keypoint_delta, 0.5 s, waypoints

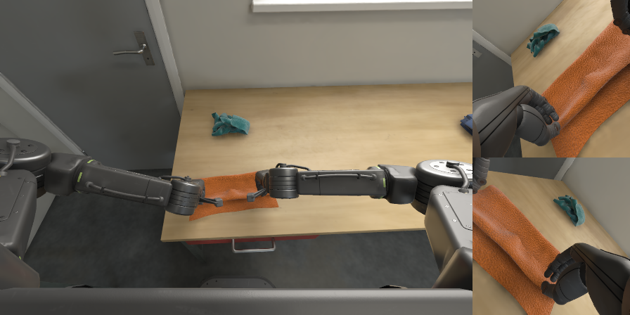R 83 596 287, 3 99 -13, -21 13 97, 7, tips 14 32 102, 17 50 104, 3 52 105, -11 54 103, -23 55 92. L -113 598 257, 1 99 -14, 7 -14 -99, 3, tips 13 -34 101, 18 -48 104, 3 -52 104, -11 -53 102, -23 -55 92. Base. Head 0 54. Camera 1449, 0 81 58, 100 0 0

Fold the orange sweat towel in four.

R502519525493506531491498540t499495502i500502501m500501500r500500500l500500500 L497518522500507525498499546t499508503i500496502m500499501r500500500l500500500 B500500500
